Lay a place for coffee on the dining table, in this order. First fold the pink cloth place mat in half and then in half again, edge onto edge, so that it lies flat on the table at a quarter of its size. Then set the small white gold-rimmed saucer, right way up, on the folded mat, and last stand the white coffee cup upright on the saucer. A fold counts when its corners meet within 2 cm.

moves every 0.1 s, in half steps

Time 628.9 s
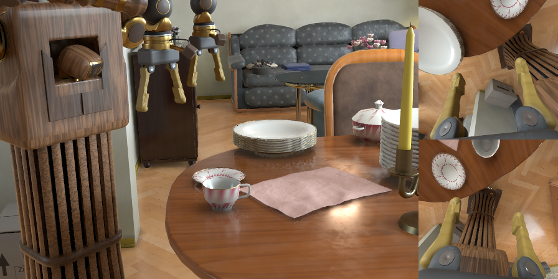C515 R470557539500600500431500428100e402485508 L495556614499600500430499428100e442443614

R496500501 L496500501500500500494
L505502495
L517508482498502498500
L535516462495504495500
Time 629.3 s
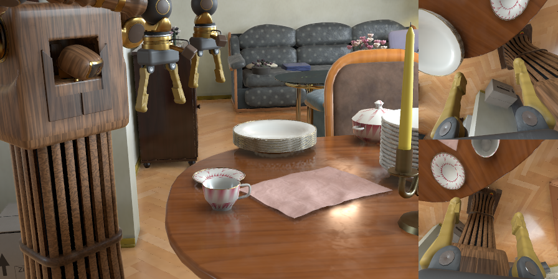C515 R470557539500600500431500428100e402486508 L496557613500600499430499428094e443444613

L553526440491508494500
R497498505 L572536420488510490500
L583542406488510490500e594556450
L589546396485510489500e595566444
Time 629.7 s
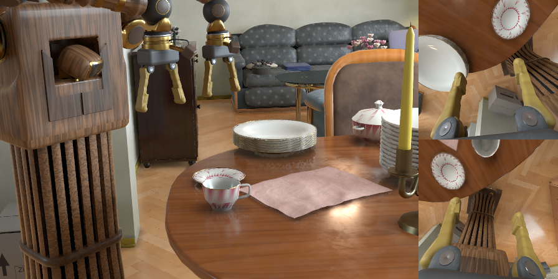C515 R470557539500600500431500428100e402486508 L507563601504600494427499432094e453447611

L592546391485512489500
L594548391485512489500
L594548391485512487500
L595548393485510487500
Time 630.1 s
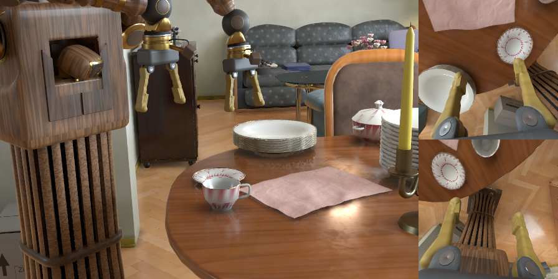C515 R470557539500600500431500428100e402485508 L522570584508599487422498437094e465455605

L594548391485512487500
L595546393485512487500
L595546393483512487500e573616448
L595546393483512487500e567624450
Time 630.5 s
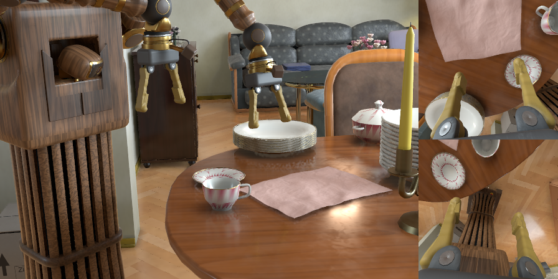C515 R470557539500600500431500428100e402485508 L537578567513597479419498442094e476467600

L593546393483512487500e566636452
L587544397485512489500e563642459
L581542406487510488500
L568534423488508490500
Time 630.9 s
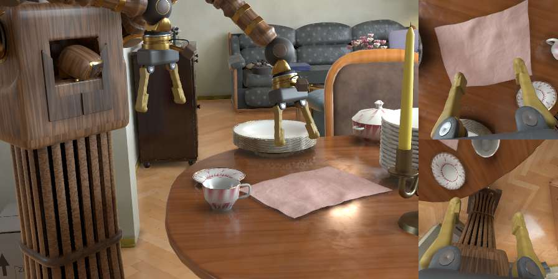C515 R470557539500600500431500428100e402485508 L551585550517594472415499447094e484483595

L551524441490506492500
L531514463
L515506483
hold
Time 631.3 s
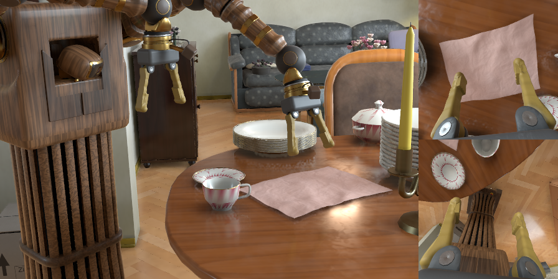C515 R470557539500600500431500428100e402485508 L557588544518593468414499449094e488492593

hold
hold
hold
hold
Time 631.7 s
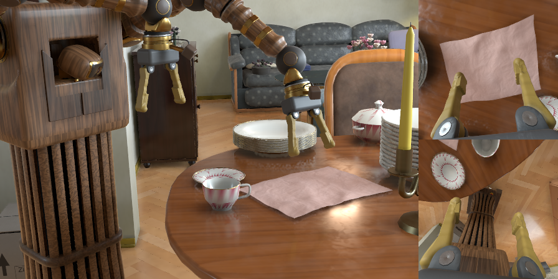C515 R470557539500600500431500428100e402485508 L557588543519593468414500449094e488493593

L497496505
hold
L495494507
hold
